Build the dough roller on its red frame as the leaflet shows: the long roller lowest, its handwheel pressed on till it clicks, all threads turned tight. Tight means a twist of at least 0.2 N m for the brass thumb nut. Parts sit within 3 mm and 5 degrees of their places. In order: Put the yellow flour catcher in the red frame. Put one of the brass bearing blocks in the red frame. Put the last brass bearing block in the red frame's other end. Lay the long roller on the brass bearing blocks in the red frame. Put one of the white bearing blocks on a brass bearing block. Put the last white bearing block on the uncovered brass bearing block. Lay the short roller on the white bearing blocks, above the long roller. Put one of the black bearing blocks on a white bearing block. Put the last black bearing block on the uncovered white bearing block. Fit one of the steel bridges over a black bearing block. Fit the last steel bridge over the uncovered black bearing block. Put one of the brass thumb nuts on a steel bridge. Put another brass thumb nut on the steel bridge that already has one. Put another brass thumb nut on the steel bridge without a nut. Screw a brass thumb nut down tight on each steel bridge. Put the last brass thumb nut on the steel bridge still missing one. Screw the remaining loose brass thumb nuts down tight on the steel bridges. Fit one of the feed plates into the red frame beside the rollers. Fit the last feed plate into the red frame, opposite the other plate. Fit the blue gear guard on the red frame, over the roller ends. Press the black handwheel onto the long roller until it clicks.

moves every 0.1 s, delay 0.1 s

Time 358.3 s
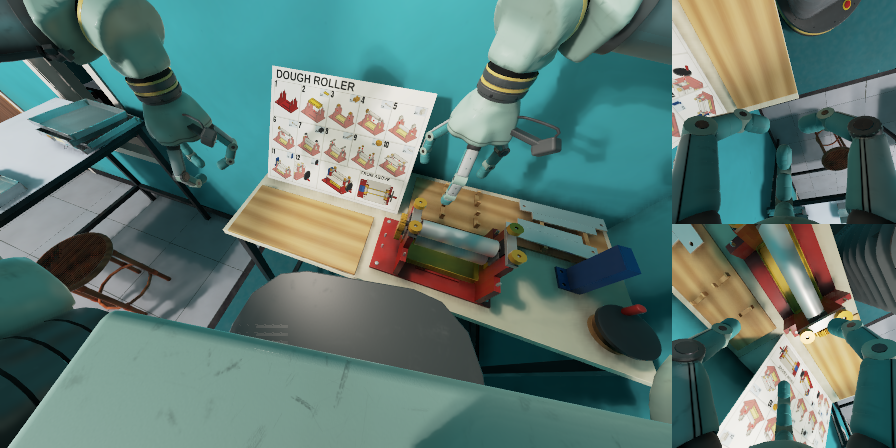C555 R557572330500600501401500488108t500438647i554531646m447531647e615520291 L438576337501600500487500401036t500526633i522487632m478487633e380516297

hold
R512502497500493500500
R525506496499486501500
R544511494499474501500
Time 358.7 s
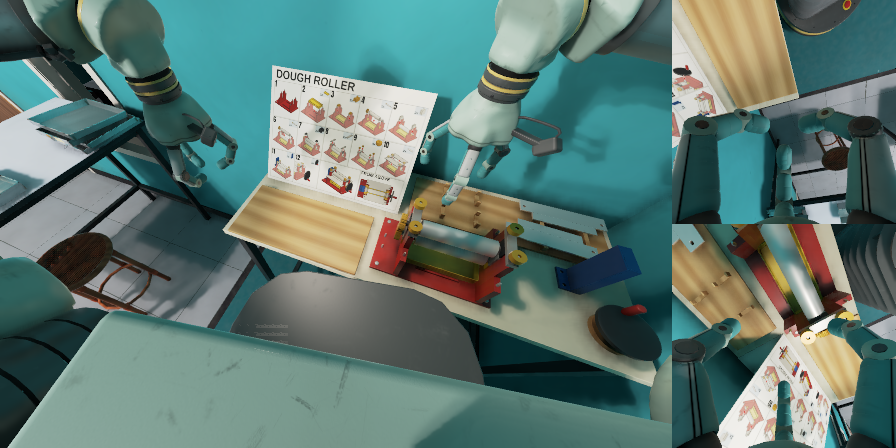C555 R558572330500600500401501485108t500438647i554531646m447531647e616520291 L438576337501600500487500401036t500526633i522487632m478487633e380516297

R559515492498465502500
R571519491498458502500
R578521490498454503500
R580523489498452503500
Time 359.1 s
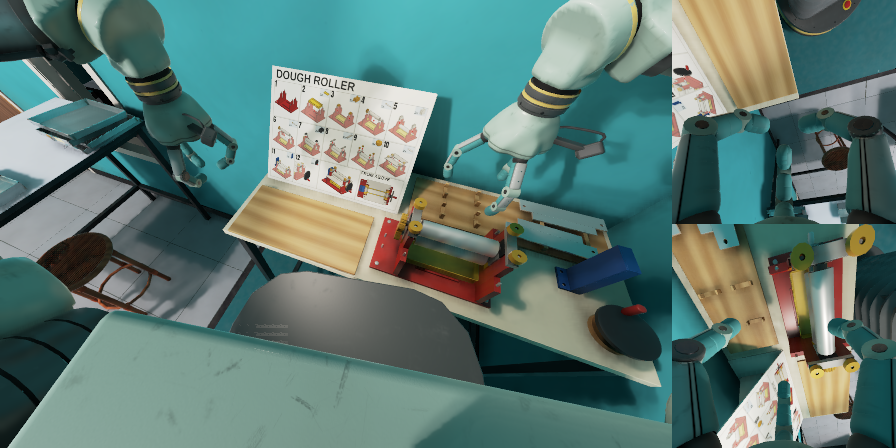C555 R576577328499600498413498451108t500438647i554531646m447531647e625522282 L438576337501600500487500401036t500526633i522487632m478487633e380516297

R580524489498451503500
R579528489498457502500
R578531490499465501500
R577534490499477501500
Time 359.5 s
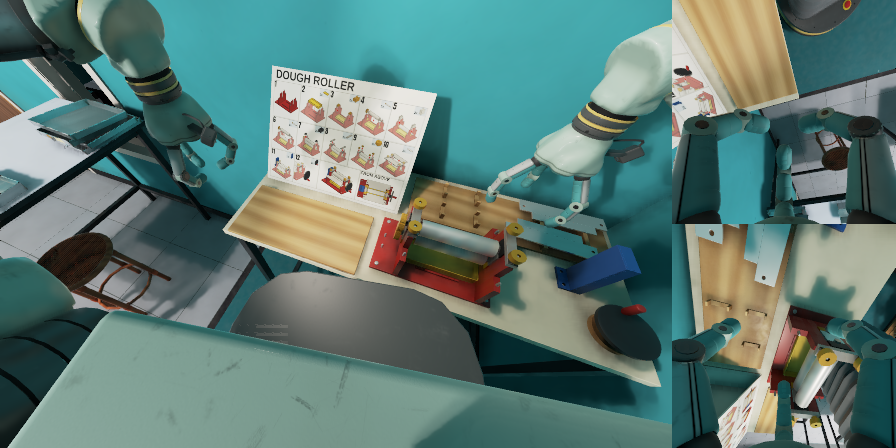C555 R601585325497600495447494415108t500438647i554531646m447531647e636526268 L438576337501600500487500401036t500526633i522487632m478487633e380516297

R576535490
R572534490
R566531490
R552528492
